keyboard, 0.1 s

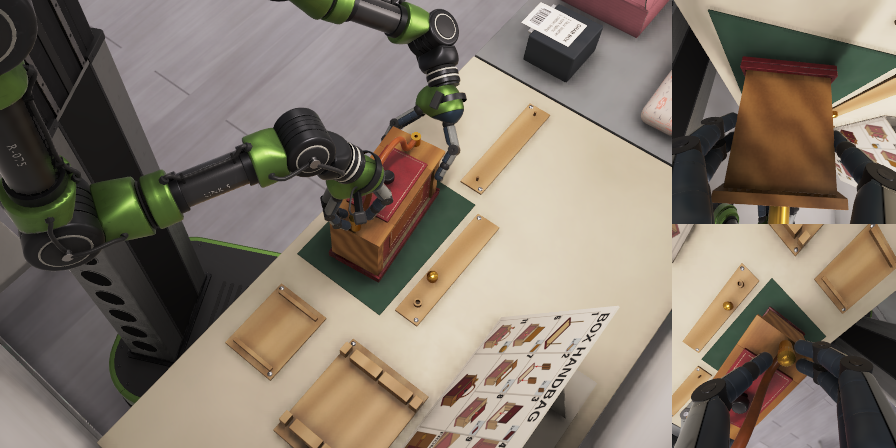R -10 1075 642, 0 100 0, -98 0 -18, 24, tips 0 -21 145, 12 20 147, -12 20 147. L 99 1167 816, -44 59 -68, 84 0 -54, 95, tips 0 57 146, 12 -55 147, -12 -55 147. Base. Camera 2039, -4 86 50, 100 4 0

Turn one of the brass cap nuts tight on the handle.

R> x9 L> x16
